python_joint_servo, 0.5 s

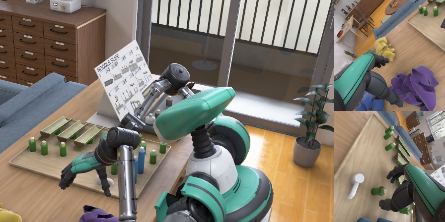R joints 147 22 -98 117 88 -104 100, 474 -39 79, -7 -24 -97, 96 -28 0, 56, tips 15 10 125, 24 83 126, 6 79 126, -10 40 66, -22 39 60. L joints 155 86 -76 131 103 -104 46, 397 289 206, 0 0 -100, -100 0 0, 96, tips 15 12 123, 21 -106 124, 4 -106 125, -13 -107 122, -28 -104 102. Torso joints 65. Base. Camera -65 1146 975, 25 -84 -47, -94 -33 9
right.servo_j([2.572, 0.389, -1.705, 2.038, 1.537, -1.815, 1.738])
right.gripper.move(0.056)
right.move_thumb(0.015, 0.010, 0.125)
right.move_index(0.024, 0.083, 0.126)
right.move_middle(0.006, 0.079, 0.126)
right.move_ring(-0.010, 0.040, 0.066)
right.move_little(-0.022, 0.039, 0.060)
left.servo_j([2.712, 1.508, -1.326, 2.278, 1.796, -1.818, 0.799])
left.gripper.move(0.096)
left.move_thumb(0.015, 0.012, 0.123)
left.move_index(0.021, -0.106, 0.124)
left.move_middle(0.004, -0.106, 0.125)
left.move_ring(-0.013, -0.107, 0.122)
left.move_little(-0.028, -0.104, 0.102)
torso.move(0.065)
base.move(0.000, 0.000, 0.000)

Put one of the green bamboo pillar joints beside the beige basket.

right.servo_j([2.522, 0.371, -1.757, 2.072, 1.498, -1.813, 1.839])
right.gripper.move(0.040)
right.move_thumb(0.015, 0.017, 0.125)
right.move_index(0.024, 0.074, 0.126)
right.move_middle(0.006, 0.069, 0.126)
